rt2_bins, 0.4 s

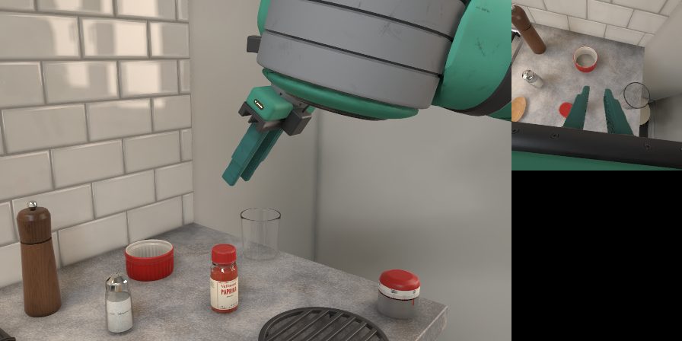R 639 68 206, 57 4 -82, 7 -100 0, 28. Camera 119 641 399, 63 -74 -24, -76 -65 0

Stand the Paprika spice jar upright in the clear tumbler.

0 106 155 102 128 128 128 122
